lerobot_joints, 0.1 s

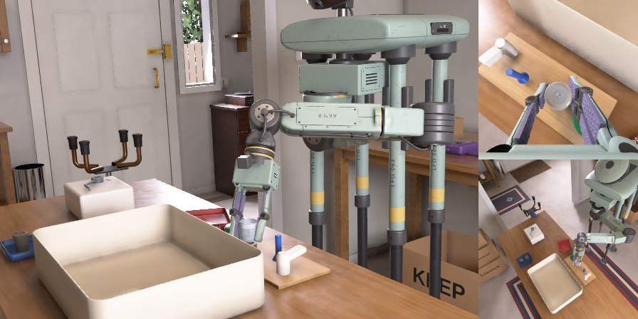R joints -81 97 80 128 106 84 -72, 691 149 48, 45 19 -87, 39 -92 0, 37. Torso joints 581. Base. Camera 1446 932 426, -67 -71 -20, -72 69 -5
{"j1.pos": -81.2, "j2.pos": 97.3, "j3.pos": 79.6, "j4.pos": 128.4, "j5.pos": 105.8, "j6.pos": 83.9, "j7.pos": -71.6, "grip.pos": 31, "t1.pos": 581.5, "forward.pos": 0.0, "left.pos": 0.0, "turn_left.pos": 0.0}

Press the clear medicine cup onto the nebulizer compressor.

{"j1.pos": -81.2, "j2.pos": 97.3, "j3.pos": 79.6, "j4.pos": 128.4, "j5.pos": 105.8, "j6.pos": 83.9, "j7.pos": -71.6, "grip.pos": 23, "t1.pos": 581.5, "forward.pos": 0.1, "left.pos": 0.0, "turn_left.pos": 0.0}
